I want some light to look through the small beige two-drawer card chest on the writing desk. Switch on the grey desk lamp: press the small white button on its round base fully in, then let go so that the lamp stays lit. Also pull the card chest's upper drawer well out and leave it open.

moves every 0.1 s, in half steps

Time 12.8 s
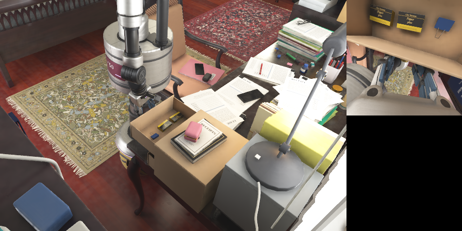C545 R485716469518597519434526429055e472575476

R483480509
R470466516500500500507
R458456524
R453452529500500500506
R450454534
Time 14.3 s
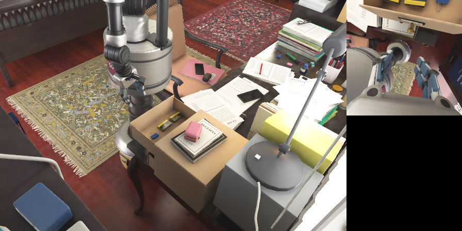C545 R470701478518597519434526430070e460560488

hold
hold
hold
hold
hold
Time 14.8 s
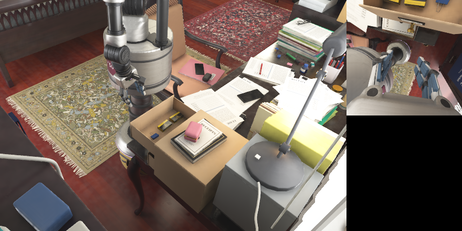C545 R470701478518597519434526430070e460560488

done
